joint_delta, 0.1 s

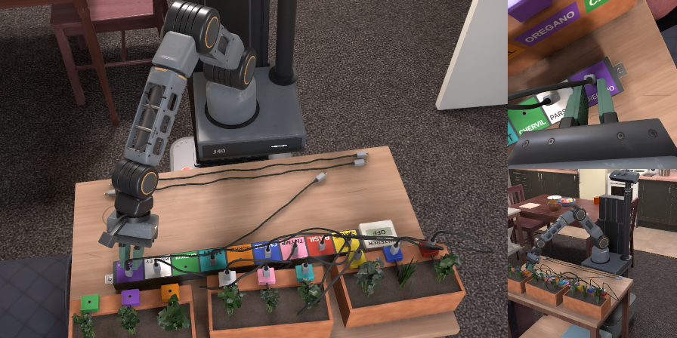R joints 28 29 95 12 24 -22, 581 -260 811, 51 -18 -84, -28 -96 3, 16. Torso joints 307. Base. Camera 1196 -68 1886, -61 7 -79, 11 99 0

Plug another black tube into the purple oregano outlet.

R500500500500499500508 B500500500
